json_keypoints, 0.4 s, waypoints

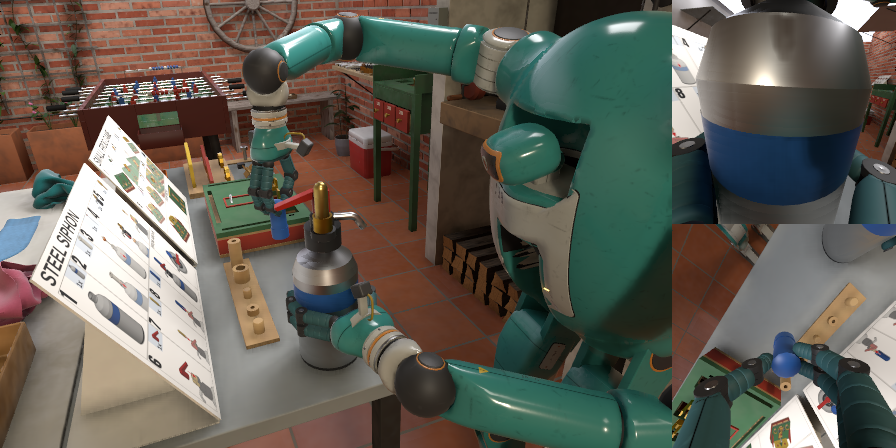R 491 -223 174, 0 -1 -100, 71 70 0, 21, tips 0 -19 145, 12 18 146, -12 21 146. L 466 -28 96, 30 -95 0, -95 -30 0, 73, tips 0 45 145, 12 -45 146, -12 -45 146. Base. Camera 592 561 501, -23 -87 -43, -96 28 -4
{"right": {"points": [490.9, -222.5, 294.4, 476.8, -237.7, 174.5, 506.1, -208.9, 174.4], "thumb": [0.0, -19.1, 144.7], "index": [11.5, 17.6, 146.0], "middle": [-11.5, 20.5, 146.3]}, "left": {"points": [429.7, 86.6, 95.9, 421.2, -41.8, 96.4, 510.0, -14.0, 96.1], "thumb": [0.0, 45.5, 144.9], "index": [11.5, -44.7, 146.1], "middle": [-11.5, -44.7, 146.1]}, "base": [0.0, 0.0, 0.000]}

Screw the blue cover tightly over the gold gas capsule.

{"right": {"points": [485.6, -160.0, 368.3, 486.4, -174.0, 248.4, 486.3, -147.4, 248.2], "thumb": [0.0, -7.6, 140.4], "index": [11.5, 9.2, 143.3], "middle": [-11.5, 11.0, 143.5]}, "left": {"points": [429.5, 86.9, 96.8, 428.1, -39.3, 97.1, 502.9, -15.8, 96.8], "thumb": [0.0, 19.0, 141.3], "index": [11.5, -20.1, 142.4], "middle": [-11.5, -20.1, 142.4]}}
